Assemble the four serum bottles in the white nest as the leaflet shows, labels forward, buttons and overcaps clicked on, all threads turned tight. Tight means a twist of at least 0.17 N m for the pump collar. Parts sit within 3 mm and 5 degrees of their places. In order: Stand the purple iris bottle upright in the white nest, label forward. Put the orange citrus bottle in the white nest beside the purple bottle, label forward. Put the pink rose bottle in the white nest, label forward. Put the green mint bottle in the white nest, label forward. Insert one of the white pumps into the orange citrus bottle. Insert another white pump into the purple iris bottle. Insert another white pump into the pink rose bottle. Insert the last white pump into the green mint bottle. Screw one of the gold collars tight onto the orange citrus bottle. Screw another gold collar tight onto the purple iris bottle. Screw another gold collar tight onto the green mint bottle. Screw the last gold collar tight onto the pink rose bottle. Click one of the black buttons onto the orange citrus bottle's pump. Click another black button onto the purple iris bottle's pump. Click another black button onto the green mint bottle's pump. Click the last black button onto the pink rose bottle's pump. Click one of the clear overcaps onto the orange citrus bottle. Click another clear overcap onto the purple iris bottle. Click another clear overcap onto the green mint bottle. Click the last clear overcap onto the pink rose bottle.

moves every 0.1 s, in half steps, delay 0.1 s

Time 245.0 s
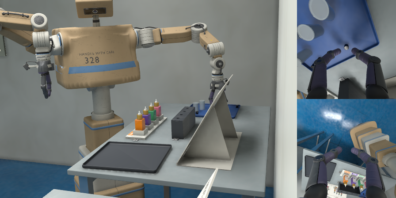C512 R384567626500600500496500600023t500480646i500520646e332484632 L584613701500600500565500424025t500521646i500479646e566516744

L498530504t500501500i500501500
Lt500503501i500497501
Lt500506502i500492503
Li500496501
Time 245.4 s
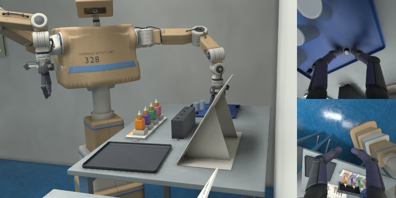C512 R384567626500600500496500600023t500480646i500520646e332484632 L584618701500600500565500424023t500520646i500481646e566518743

hold
hold
L497496499
L496496498
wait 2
